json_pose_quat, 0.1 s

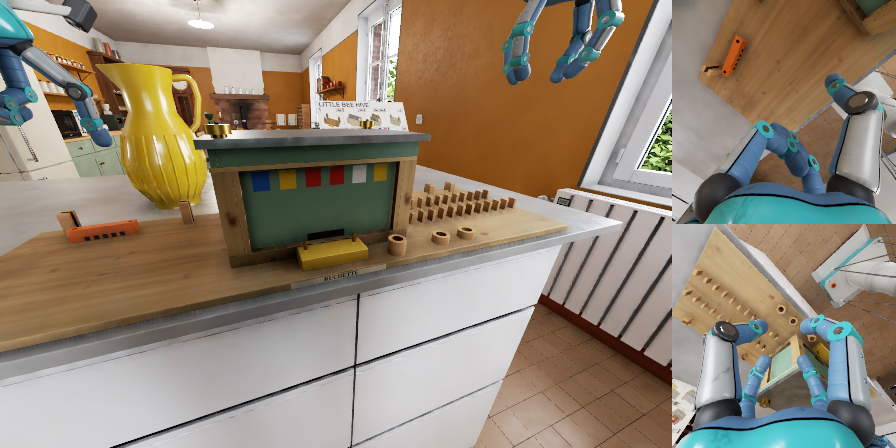R 431 -383 260, 0 0 -100, -4 100 0, 50, tips 0 -32 123, 32 0 123, 0 31 123, -32 0 123. L 503 194 190, 19 2 -98, -2 -100 -2, 109, tips 0 62 123, -17 0 77, 0 -61 123, 11 0 97. Base. Head -17 24. Camera 165 -28 208, 87 -27 -41, -30 -96 0
{"right": {"position": [0.431, -0.383, 0.260], "rotation": [0.002, -0.022, 1.000, 0.002], "gripper": 0.050, "thumb": [0.000, -0.032, 0.123], "index": [0.032, 0.000, 0.123], "middle": [0.000, 0.031, 0.123], "ring": [-0.032, 0.000, 0.123]}, "left": {"position": [0.503, 0.194, 0.190], "rotation": [0.011, -0.995, 0.011, -0.097], "gripper": 0.109, "thumb": [0.000, 0.062, 0.123], "index": [-0.017, 0.000, 0.077], "middle": [0.000, -0.061, 0.123], "ring": [0.011, 0.000, 0.097]}, "base": [0.000, 0.000, 0.000], "head": [-0.300, 0.419]}

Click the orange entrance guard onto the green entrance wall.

{"right": {"middle": [0.000, 0.032, 0.123]}, "left": {"position": [0.519, 0.201, 0.179], "rotation": [-0.008, -0.980, -0.163, -0.115], "thumb": [0.000, 0.061, 0.123], "index": [-0.018, 0.000, 0.079], "ring": [0.018, 0.000, 0.086]}, "base": [0.000, 0.000, 0.001], "head": [-0.298, 0.419]}
